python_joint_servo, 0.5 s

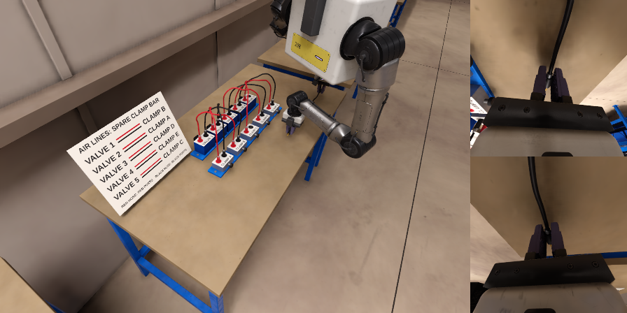R joints -46 51 -90 101 -51 -62 -90, -332 -273 45, -6 1 -100, 50 -86 -4, 12. L joints -10 9 -79 111 -9 -100 107, 48 -53 39, 2 1 -100, -50 87 0, 12. Torso joints 549. Base. Camera 772 719 885, -33 -62 -71, -89 46 1
right.servo_j([-0.810, 0.882, -1.580, 1.754, -0.890, -1.075, -1.572])
right.gripper.move(0.012)
left.servo_j([-0.174, 0.163, -1.384, 1.937, -0.165, -1.753, 1.875])
left.gripper.move(0.012)
torso.move(0.549)
base.move(0.000, 0.000, 0.000)

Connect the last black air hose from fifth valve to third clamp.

right.servo_j([-0.758, 1.179, -1.637, 1.984, -1.171, -0.934, -1.592])
right.gripper.move(0.000)
left.servo_j([-0.231, 0.237, -1.144, 2.140, 0.168, -1.768, 1.887])
left.gripper.move(0.000)
